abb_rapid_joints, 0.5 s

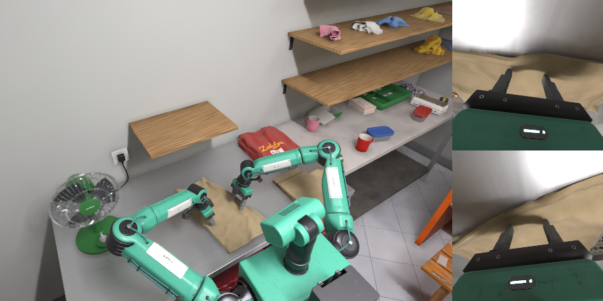R joints 119 32 -118 105 -59 60 -35, 550 -77 884, -3 27 -96, -100 -9 1, 64. L joints 121 34 -119 111 -64 58 -21, 533 87 882, 2 -27 -96, 100 9 0, 66. Torso joints 463. Base. Camera -277 445 1974, 69 -38 -61, -48 -88 1
T_ROB_R: MoveAbsJ [119.4,31.9,-118.3,105.2,-58.6,60.0,-35.2], vmax, fine, tool0;
T_ROB_R: g_MoveTo 64.3;
T_ROB_L: MoveAbsJ [120.9,34.5,-118.9,110.8,-63.6,57.7,-20.8], vmax, fine, tool0;
T_ROB_L: g_MoveTo 66.1;
Set_torso [462.6];
Set_base [0.0,0.0,0.0];

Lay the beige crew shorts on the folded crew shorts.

T_ROB_R: MoveAbsJ [118.8,31.8,-118.5,105.4,-59.3,59.4,-35.0], vmax, fine, tool0;
T_ROB_L: MoveAbsJ [120.4,34.4,-119.2,111.0,-64.3,57.1,-20.5], vmax, fine, tool0;
Set_base [0.0,-0.1,0.0];
